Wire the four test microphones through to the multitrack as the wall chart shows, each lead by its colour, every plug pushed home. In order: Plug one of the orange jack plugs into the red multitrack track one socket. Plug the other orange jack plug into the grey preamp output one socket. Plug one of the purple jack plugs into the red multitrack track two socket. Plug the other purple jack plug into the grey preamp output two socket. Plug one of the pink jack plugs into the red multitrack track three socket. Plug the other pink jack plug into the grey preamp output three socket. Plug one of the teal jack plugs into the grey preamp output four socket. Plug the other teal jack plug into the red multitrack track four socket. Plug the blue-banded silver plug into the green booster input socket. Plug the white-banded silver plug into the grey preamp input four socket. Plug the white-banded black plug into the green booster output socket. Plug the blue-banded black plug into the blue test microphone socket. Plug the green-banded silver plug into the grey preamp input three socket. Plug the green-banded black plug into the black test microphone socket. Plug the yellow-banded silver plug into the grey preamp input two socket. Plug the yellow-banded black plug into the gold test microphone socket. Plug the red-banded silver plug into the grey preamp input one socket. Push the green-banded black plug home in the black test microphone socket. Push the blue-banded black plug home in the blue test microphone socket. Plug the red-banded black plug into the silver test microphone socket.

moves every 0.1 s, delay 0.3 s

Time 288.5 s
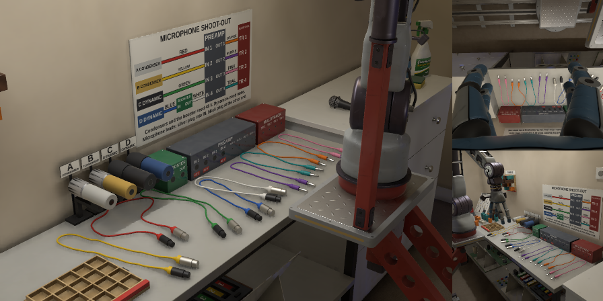C524 R618625650500600500439500421126t518426647i518574647m482574647r482426647e593510575

hold
B500495500
B500484500
B500468500
B500454500
B499445500
B499442500
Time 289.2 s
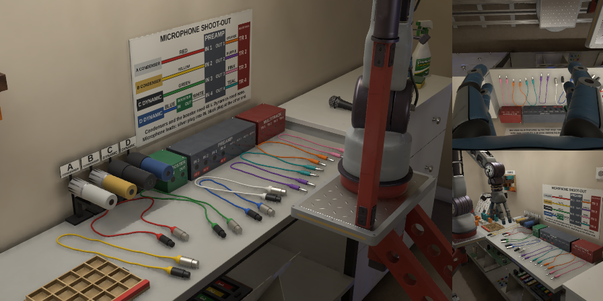C524 R621625654500600501439501421126t518426647i518574647m482574647r482426647e597510580

B500446500
B500456500
B500471501
B500487501
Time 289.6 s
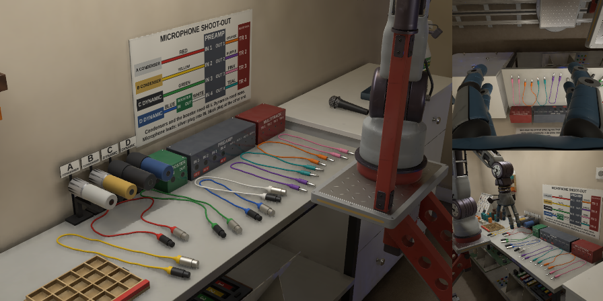C524 R636625673500600500439500421126t518426647i518574647m482574647r482426647e611510598

hold
hold
hold
hold
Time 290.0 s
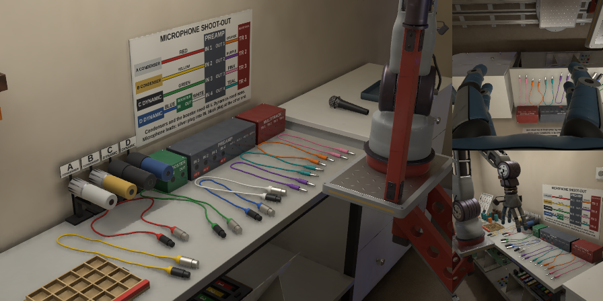C524 R641625679500600500439500421126t518426647i518574647m482574647r482426647e616510605

hold
R499500501500502500500t500501500i500499500m500499500r500501500
R496500503500506500500t500505500i500495500m500495500r500505500
R490500507500515500500t500508500i500492500m500492500r500508500
R483500511500526500500t500510500i500490500m500490500r500510500
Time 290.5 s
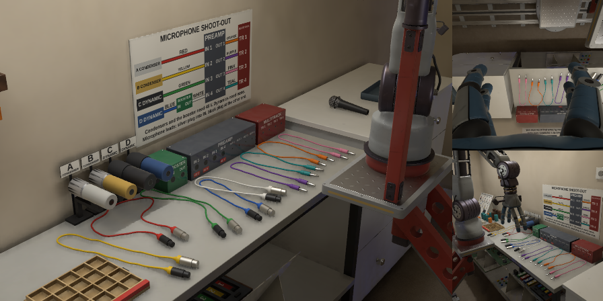C524 R640625679500600500439500421126t518426647i518574647m482574647r482426647e616510604

R476501516500538500500t500510500i500490500m500490500r500510500
R471504520500546500500t500508500i500490500m500490500r500510500
R468510522500550500500t500506500i500490500m500490500r500510500
R468518522500552500500t500505500i500489500m500489500r500511500
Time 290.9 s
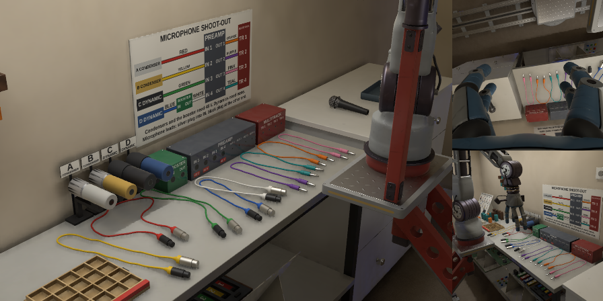C524 R635625682500600500419501441111t518436647i518563647m482563647r482437647e615510607

R467528522500553500500t500506500i500489500m500489500r500511500
R467536522501553500500t500507500i500489500m500489500r500511500
R466542522501554500500t500508500i500489500m500489500r500511500
R466544522501554501500t500508500i500489500m500489500r500511500
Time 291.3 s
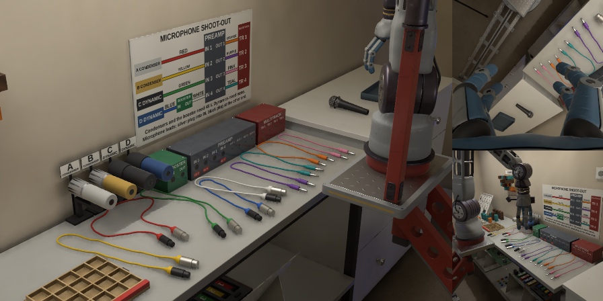C524 R622631691501600500400501509090t518445647i518551647m482551647r482449647e614512618

R466545523501554501500t500508500i500489500m500489500r500511500
R467544523501554500500t500508500i500489500m500489500r500511500
R467544523501554500500t500508500i500488500m500488500r500512500
R467544523501554500500t500509500i500488500m500488500r500512500
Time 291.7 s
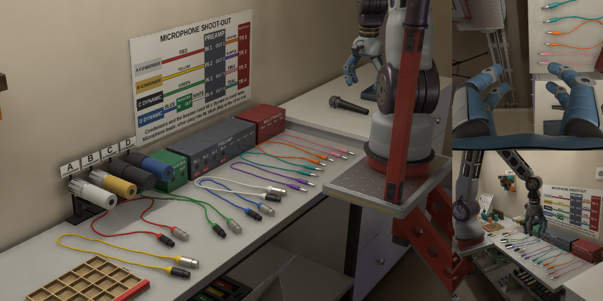C524 R608648700501600499435501576067t518455647i518537647m482537647r482463647e609519638

R467545522501554501500t500510500i500494500m500494500r500506500
R467545522501552501500t500511499i500495499m500495499r500505499
R471544520501546500500t500511499
R476544517501539500500t500503499i500494498m500494498r500506498
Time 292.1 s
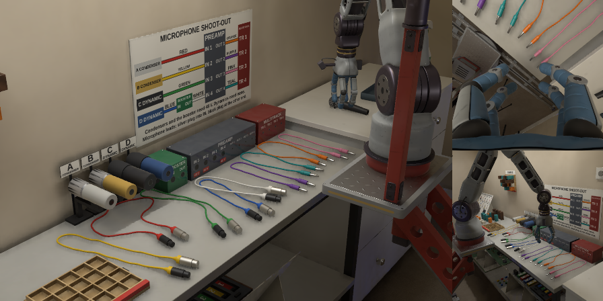C524 R595664709501600499498501600046t518464647i518525647m482525647r482475647e603527652

R484543511501527500500t500512496i500479492m500479492r500521492
R491542506501516500500t500501501i500500501m500500501r500500501
R496536503501507501500t500502501
R499529500i500510504m500510504r500490504
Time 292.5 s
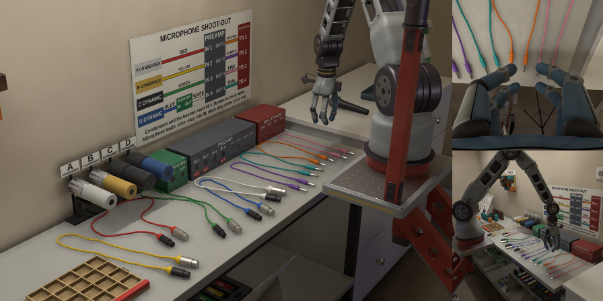C524 R583683717501600499560500580028t518476646i518520646m482520646r482480646e594541668

R501517500
R500509500
hold
hold
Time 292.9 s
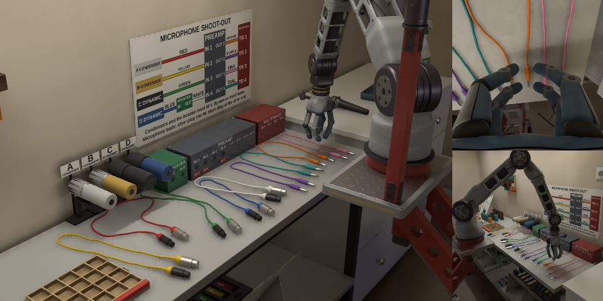C524 R580699719500600500571500570023t518480646i518519647m482519647r482481647e591553678

R500500500
hold
R500501500i500498500m500498500r500502500
R501505499500499500500t500504500i500497500m500497500r500503500
R502511498501498501500t500507498i500488496m500488496r500512496
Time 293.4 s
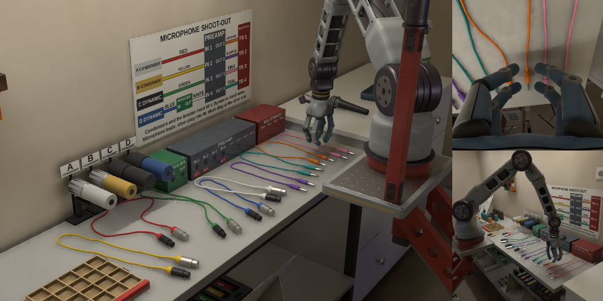C524 R580701719500600500571500570024t518480646i518519647m482519647r482481647e591554678

R503519496502497501500t500500501i500499500m500499500r500501500
R504524496502497501500t500499500i500499500m500499500r500501500
R503525497t500499501i500504502m500504502r500496502
R502521499
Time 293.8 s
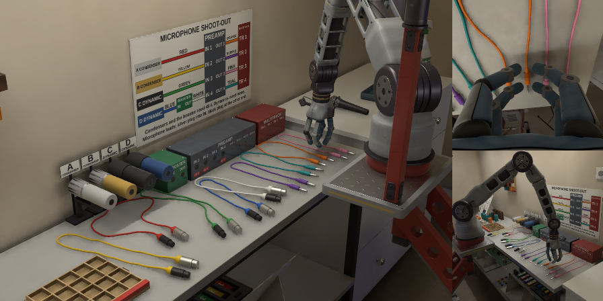C524 R581704718499600501570500571012t518485645i518513645m482513645r482487645e591555679

R500514500501500500500
R500508500i500501500m500501500r500499500
hold
hold
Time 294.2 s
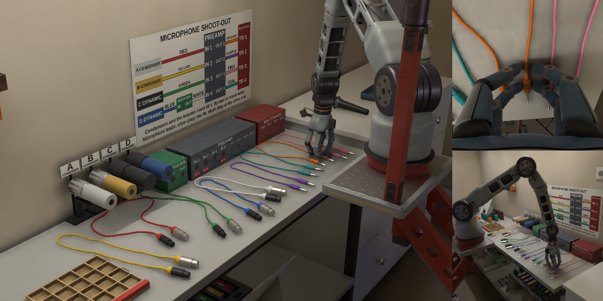C524 R582713717498600502568499573017t518483646i518516647m482516647r482484647e591562683

Rm500501500
Rr500499501
Rt500501500i500498500m500500501r500500501
Rt500505500i500495500m500496501r500504501
Ri500495500
Rt500505500i500495500m500495500r500505500
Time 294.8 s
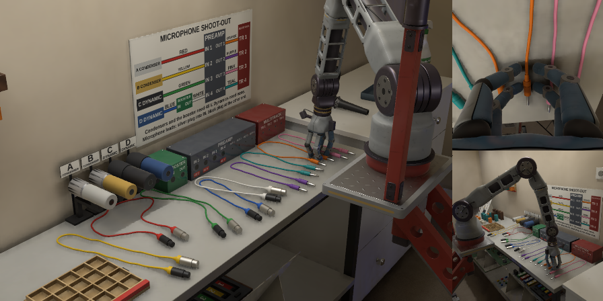C524 R582714718498600503568499573017t518483646i518516647m482516646r482484646e590563684

Rt500505500i500495500m500494500r500506500
Rt500505500i500495500m500496500r500501500
Rt500505500i500495500m500499499
Rt500505500i500494500
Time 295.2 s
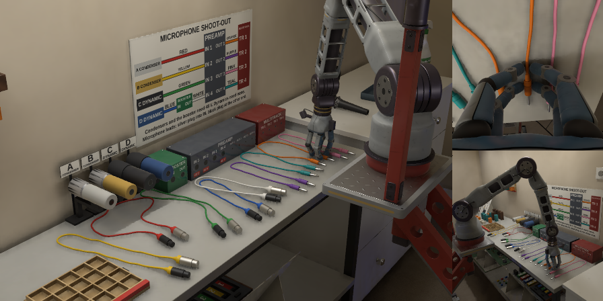C524 R582714718499600503568499573006t518489647i518511647m482514647r482486647e590563684

Rt500506499i500493499
Rt500507499i500492499
Rt500508496i500488495m500491497r500509497
Rt500515492i500478489m500481492r500519492
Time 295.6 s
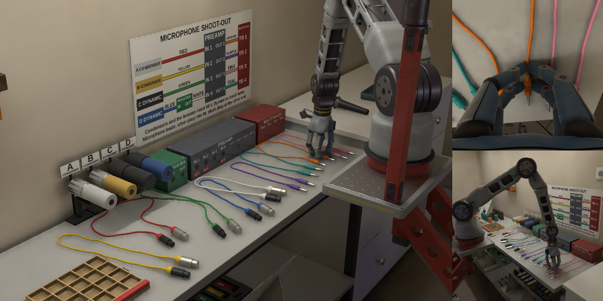C524 R582714718498600503568499573000t518493648i518508648m482514647r482486647e590563684

Rt500521488i500470482m500472486r500528486
Ri500470482
hold
hold
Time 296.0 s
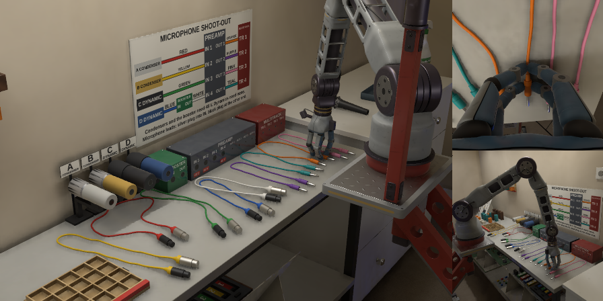C524 R582714718498600504569499573000t518494647i518507648m482512646r482488646e590563684

R500497499
R499490499
R499479500
R499470501500498500500
R498465502500492500500
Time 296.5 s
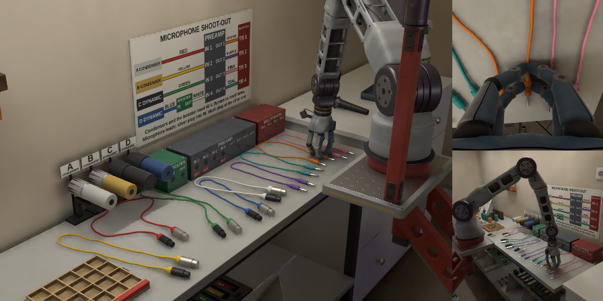C524 R582714718498600503568499573000t518494647i518507648m482512646r482489646e590563684

R496465503499485500500
R492471505499473500500
R488478507499461500500
R485488509499452500500
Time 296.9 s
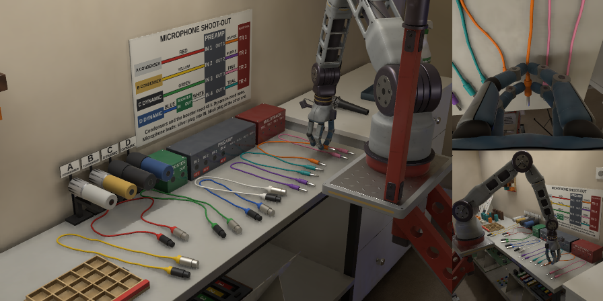C524 R581702718498600504565499576000t518494647i518507648m482512646r482489646e592554678

R484495510499447500500
R484500510500445500500
R484500509500444500500
R483500509500444500500
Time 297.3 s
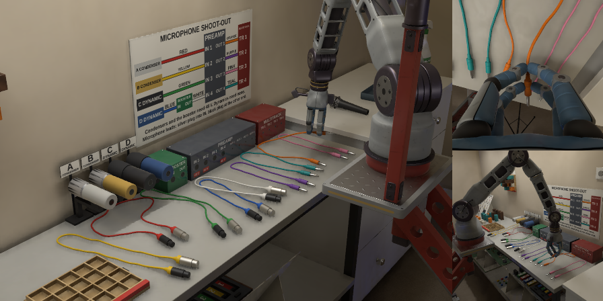C524 R577693720497600501519499598000t519494647i518507648m482512646r482489646e591549674

R483500511500444500500
R483501510501444500500
R484501509501444500500
R484500510501444500500
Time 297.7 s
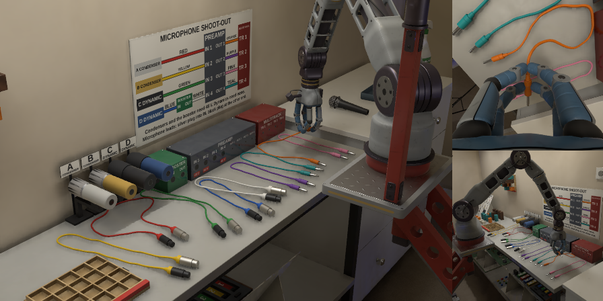C524 R570693724498600499443500582000t519494647i518506648m482512646r482489646e587551675

R483500510501444500500
R483500509501444500500
R484501509501446500500
R485506509500452500500
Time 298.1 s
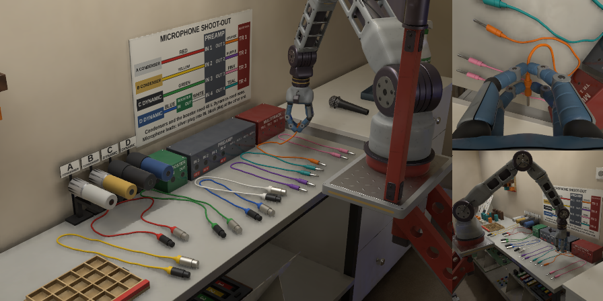C524 R562693729500600499400500505000t519494647i518506648m482512646r482489646e581555676

R487512508500460500500
R491519506500472500500
R493522505501484501500
R494525504501493501500
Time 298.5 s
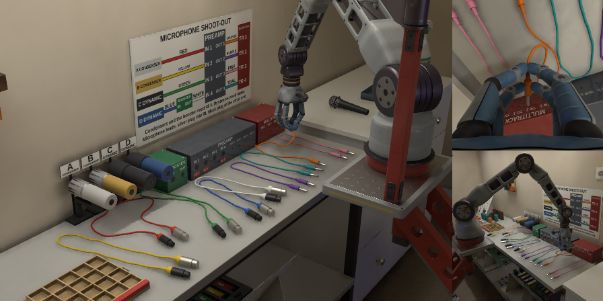C524 R556694732500600500418500442000t519494647i518506648m482512646r482489646e578558677

R495523504
R496519502500500500500
R497513502
R499506501500500500500
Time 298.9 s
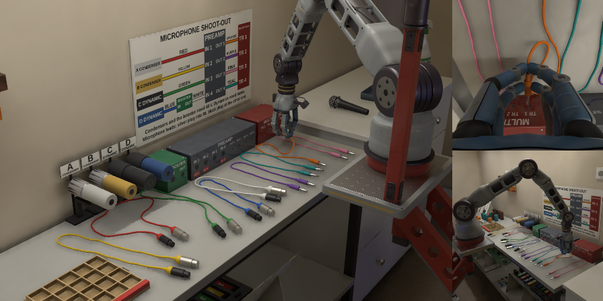C524 R553702734500600500438500422000t519494647i518506648m482512646r482489646e576566681

hold
hold
R500500500
hold
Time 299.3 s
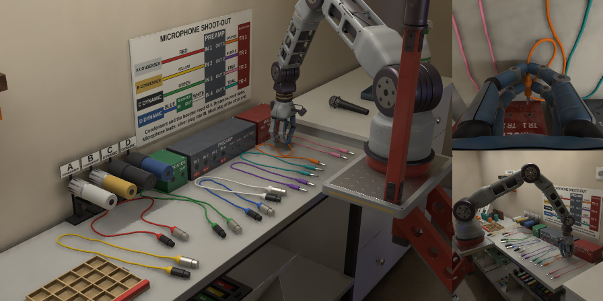C524 R552708735500600500438500421000t519494647i518506648m482512646r482489646e574571683

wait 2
R499498501499500499500
R497496501498499498500
R495494502498499497500
R495493503497499496500
R495494504497500496500
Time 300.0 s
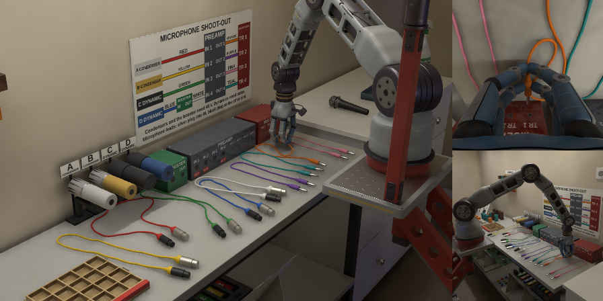C524 R552708735500600500438500422000t519494647i518506648m482512646r482489646e574571683

R495496504498500497500
R495498504
R494499504
R493500505
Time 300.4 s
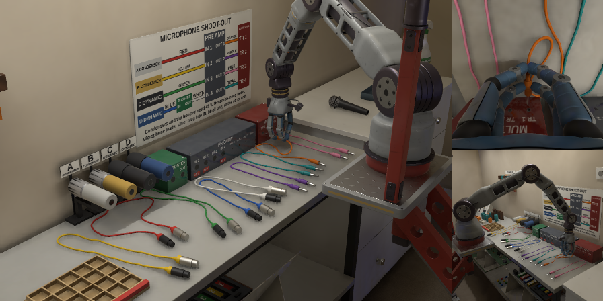C524 R550705736505600496439500421000t519494647i518506648m482512646r482489646e572572682

R492500505
R494500505
R496500504
R497500503
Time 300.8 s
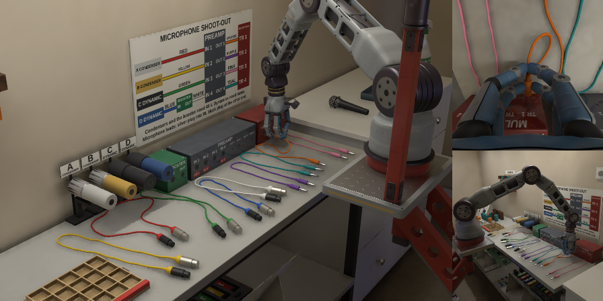C524 R547705738507600495439500421000t519494647i518506648m482512646r482489646e571574683

hold
hold
hold
R498500502
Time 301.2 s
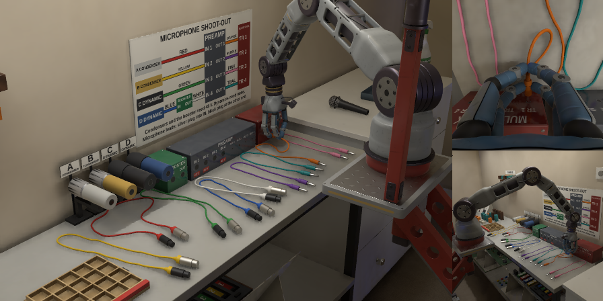C524 R546705740507600495439500421000t519494647i518506648m482512646r482489646e570575683

R496500504
R493500505
R492500506
R490499508
R489499510
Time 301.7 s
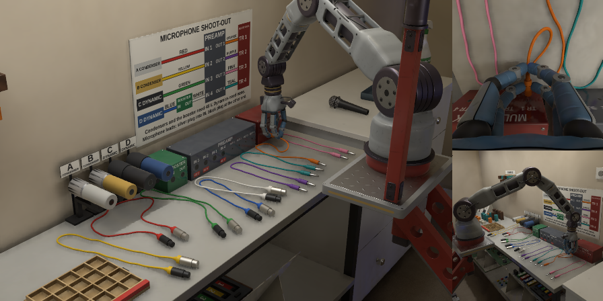C524 R544705740507600495439500421000t519494647i518506648m482512646r482489646e569576683

R489499509
R492500507
hold
hold
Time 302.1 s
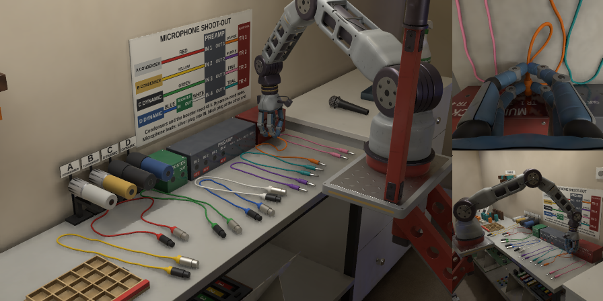C524 R542705742507600495439500421000t519494647i518506648m482512646r482489646e568578684

R497499503
R499500501
R500500500
R502500499
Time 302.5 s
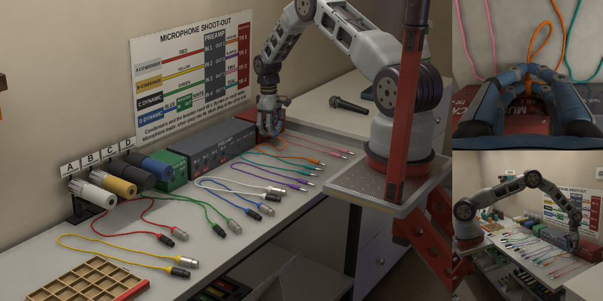C524 R542705743507600494439500421000t519494647i518506648m482512646r482489646e568579684

hold
hold
Ri500472483m500474487r500525487
Rt499513492i500481488m500482491r500518491
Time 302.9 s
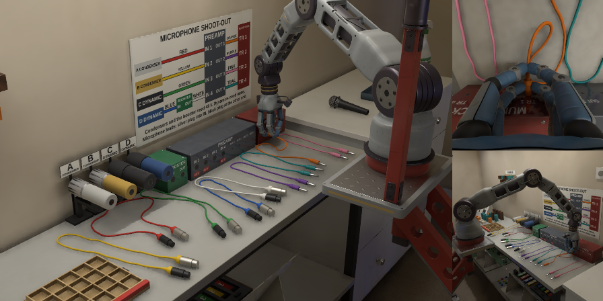C524 R542705742506600495439500421000t519494647i518506648m482512646r482489646e568578683

Rt499498497i500499496m500496497r500503497
Rt499488499i500512499m500507500r500493500
R501500499t499486501i500514500m500508501r500491501
Rt500489501i500514501m500508501r500491501
Rt500496500i500506500m500504500r500496500
Rm500501500r500499500
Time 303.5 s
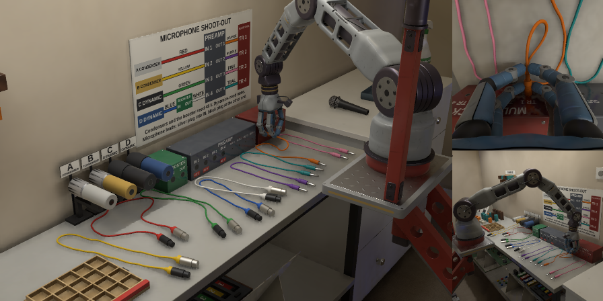C524 R542705742506600495439500421009t518487646i518511646m482515646r482485646e568578683

hold
R501495499
R502489499
R502482499
R503478498500502500500
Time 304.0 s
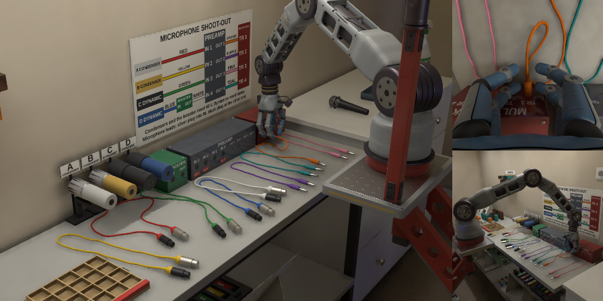C524 R542705742507600495439500421025t518480646i518520646m482520646r482480646e568578683

R505478495500508500500
R508481493500515500500
R511489490500528500500
R514495487501540501500
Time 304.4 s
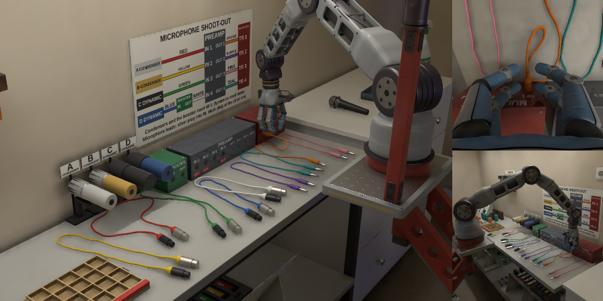C524 R543698741506600495438500421025t518480646i518520646m482520647r482480646e570572682

R516499485501549501500
R518499483501554500500
R518500483501557500500
R518500482501557500500
